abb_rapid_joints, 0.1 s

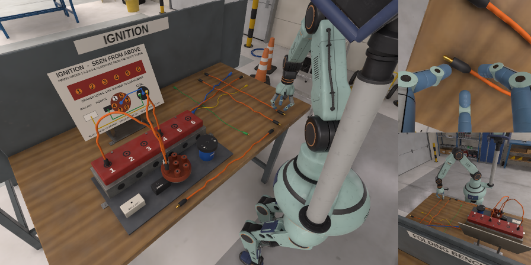R joints 56 31 112 8 35 -52, 229 -382 883, -4 1 -100, 98 -18 -4, 42, tips 0 -29 146, 25 15 147, -25 15 147. Torso joints 275. Base. Camera 4 670 1621, 43 -58 -69, -80 -60 1
MoveAbsJ [55.6,30.9,111.9,8.1,34.8,-52.0], vmax, fine, tool0;
g_MoveTo 42.4;
Set_thumb [0.0,-29.1,146.2];
Set_index [25.2,15.0,146.7];
Set_middle [-25.1,14.9,146.9];
Set_torso [275.3];
Set_base [0.0,0.0,0.0];

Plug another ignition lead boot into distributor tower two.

MoveAbsJ [55.8,32.0,113.3,8.7,32.0,-52.5], vmax, fine, tool0;
g_MoveTo 42.5;
Set_thumb [0.0,-29.2,146.2];
Set_index [25.2,15.1,146.6];
Set_middle [-25.2,15.0,146.8];
Set_base [0.0,0.1,0.0];
